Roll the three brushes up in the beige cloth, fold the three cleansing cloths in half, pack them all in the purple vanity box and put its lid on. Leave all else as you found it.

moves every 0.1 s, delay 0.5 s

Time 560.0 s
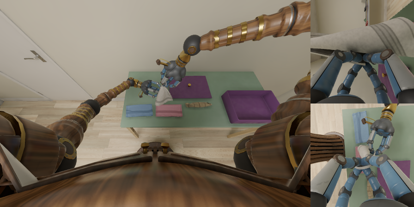C563 R517638359466594500570525567005t500487676i510496673m499511674r487502676e630529324 L512687376594505466473571435009t500515674i513501673m499487673r487499673e402641314 E500562

L500499498t500490494m502516490
Li484498490r518502489
Lm502517490
hold
hold
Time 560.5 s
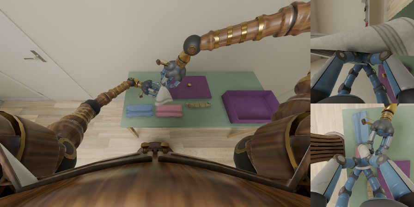C563 R517638359466594500570525567005t500487676i510496673m499511674r487502676e630529324 L513687375594505466473571435005t500513674i512502672m498488673r487498673e402642314 E500562

Lt500489494
hold
Lm502517489
Li483497490r519502489
hold
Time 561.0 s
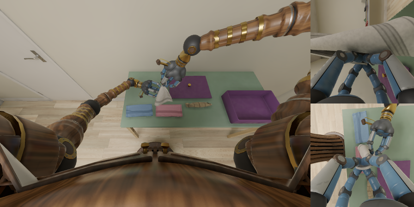C563 R517638359466594500570525567005t500487676i510496673m499511674r487502676e630529324 L513687375594505466473571435005t500513674i511503673m498489673r487498673e402642314 E500562

Lt500489493r519502488
Lt500488493i483498489m502518488
hold
hold
Lr520502488
